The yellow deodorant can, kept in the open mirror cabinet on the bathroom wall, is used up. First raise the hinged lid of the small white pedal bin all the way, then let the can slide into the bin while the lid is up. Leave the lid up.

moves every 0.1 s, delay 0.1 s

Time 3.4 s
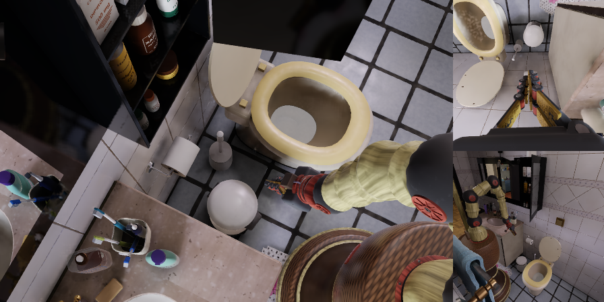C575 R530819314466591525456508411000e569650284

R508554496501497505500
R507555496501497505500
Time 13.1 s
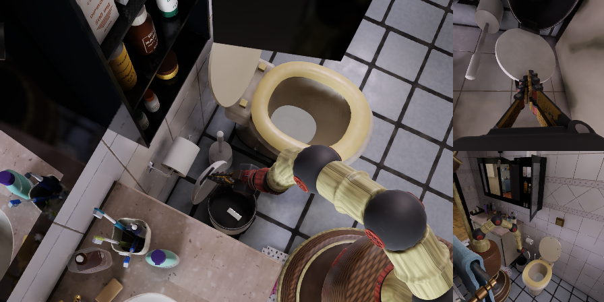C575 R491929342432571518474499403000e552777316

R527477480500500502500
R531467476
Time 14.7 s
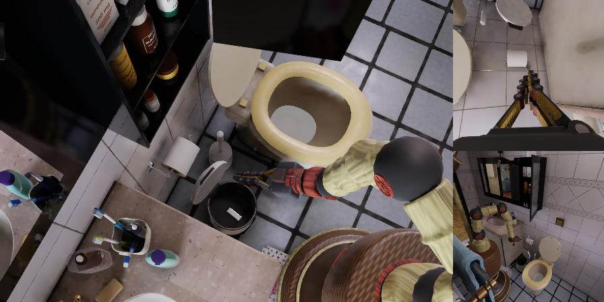C575 R511848326421560516477496403000e576707300

R498440500500499503540
R498440500500499503540
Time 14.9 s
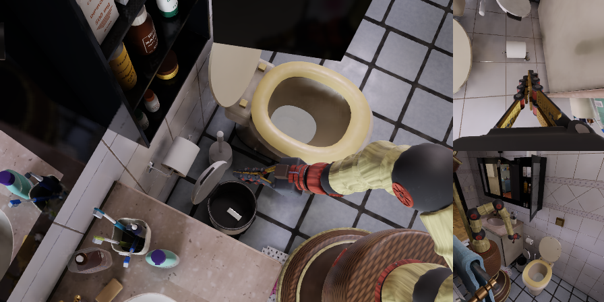C575 R510836326420558516477495403000e580698294

R498440500500499504540
R497440501500500504540
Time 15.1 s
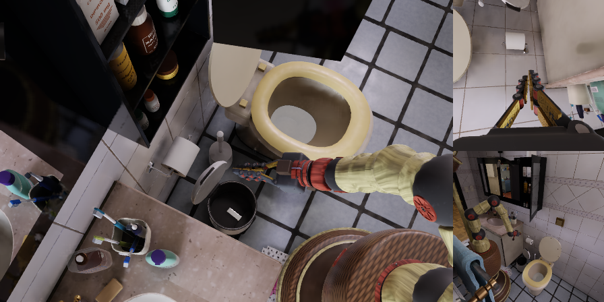C575 R510824326419556516478495403005e585689287

R497440501500500503540
R496440501500499503500
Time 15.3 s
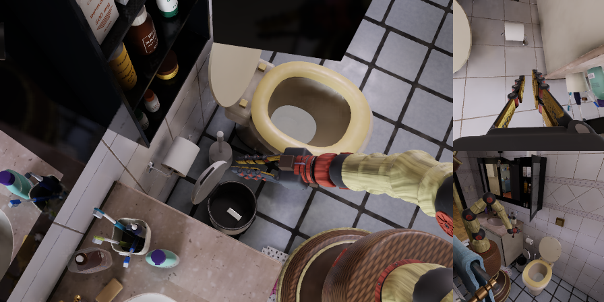C575 R509812326418554516478495403021e590681280

R497440501500499503500
R497440502501499503500
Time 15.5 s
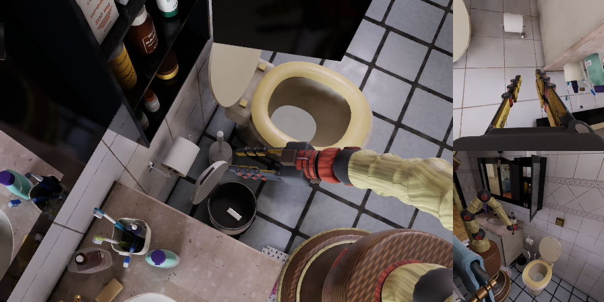C575 R509799326417553516478494403039e595675273

R496441502501499503500
R496441501500500504500
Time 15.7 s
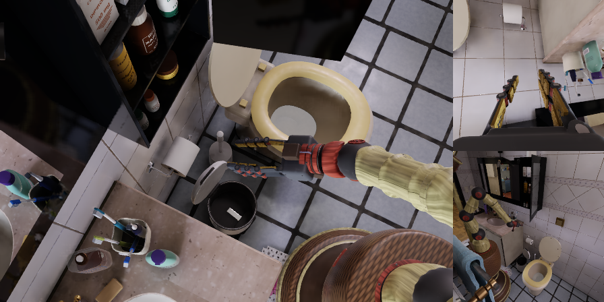C575 R508787326416551516479495402048e600669265

R496441501500500504500
R496441502501500503500
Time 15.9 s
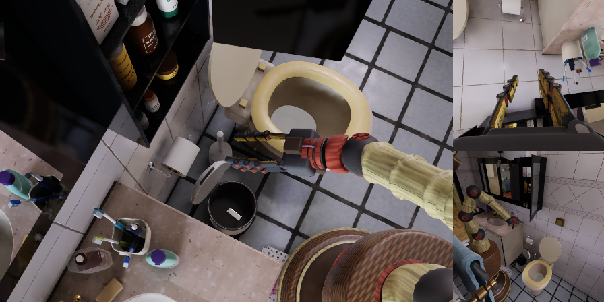C575 R507775327414549516478494403048e604665258

R496441502501499503500
R496441502501499503500
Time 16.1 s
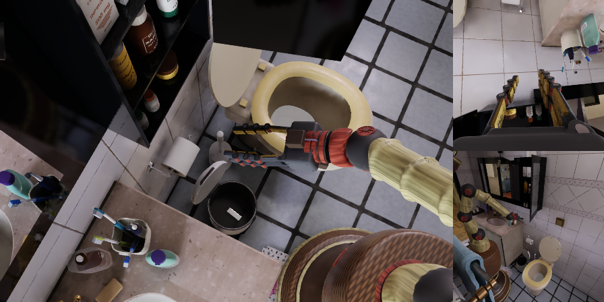C575 R506763327414548516478495402048e608663251

R496441502501500503500
R495441502501500503500
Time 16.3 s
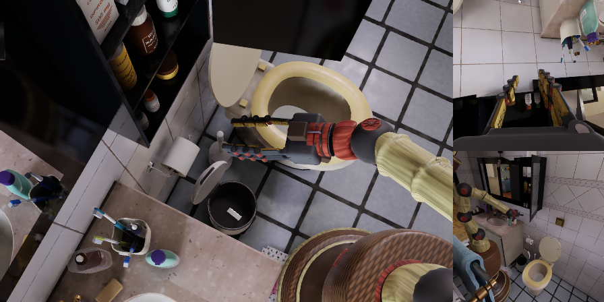C575 R505751328413546516479495402048e612661245

R495441503501500504500
R495441503501500504500
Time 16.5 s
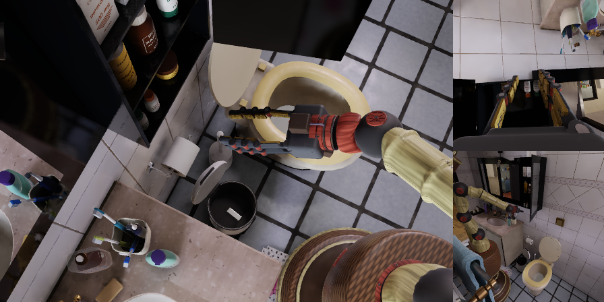C575 R504739328412544517479495402048e615660240

R494442503501500504500
R493441503502500504500
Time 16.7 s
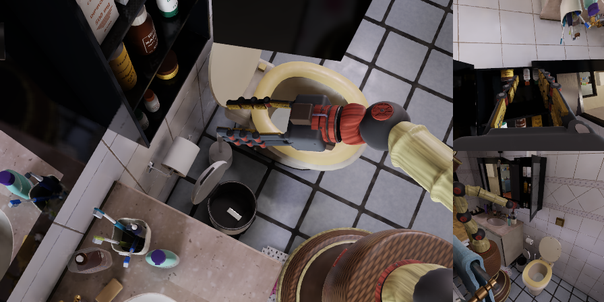C575 R502727329411542517479495402048e618659237

R493442504502501503500
R492442504502501503500
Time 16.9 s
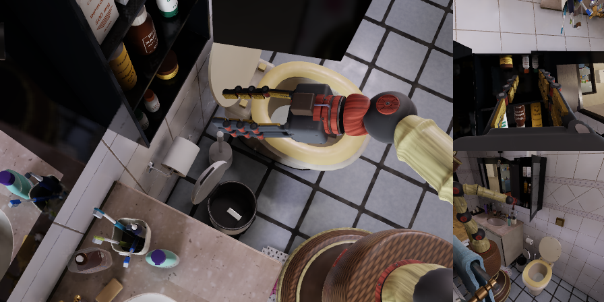C575 R500715329410539518479496402048e619659235

R491443504502500504500
R489443504502499504500
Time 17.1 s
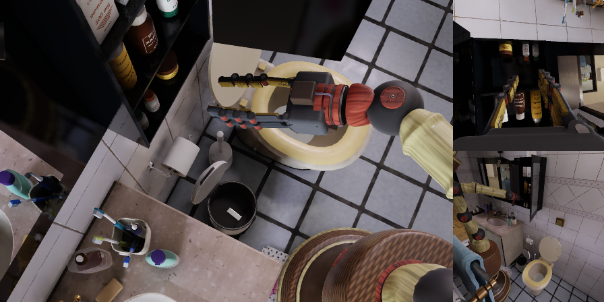C575 R498703330409538519478497403048e620659233

R486444504502497504500
R483445505502496503500
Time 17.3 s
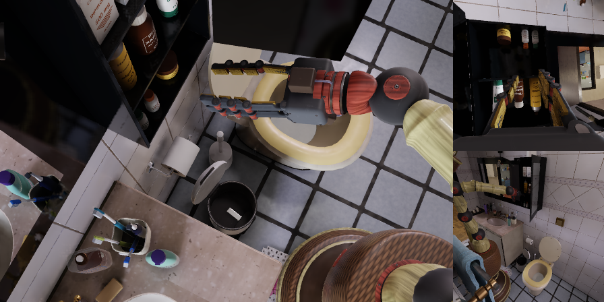C575 R496691331408535519479498402048e620658234

R481450505502494503500
R481456503502493503500
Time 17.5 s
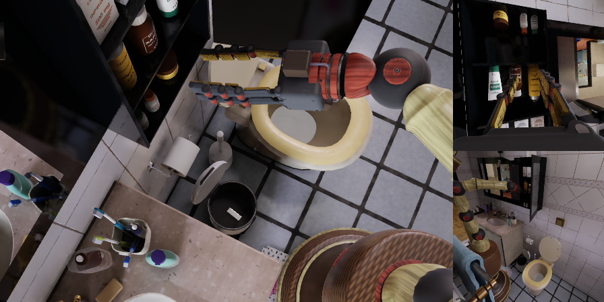C575 R491680332407534516482499402048e619657236

R485468502501493502500
R490478500500494501500
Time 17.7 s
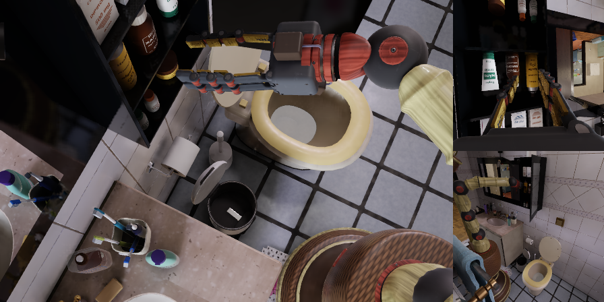C575 R487672333406532512487500401048e616657241

R496488500
hold
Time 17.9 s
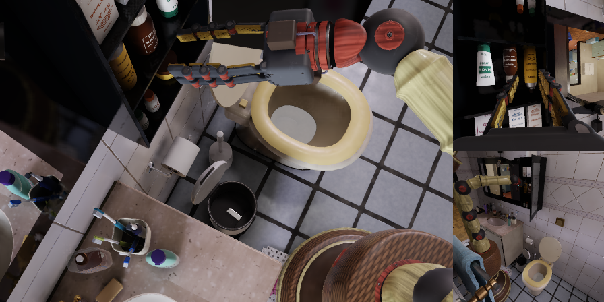C575 R485668333406532508491499400048e613657244

hold
R502499499501500501500
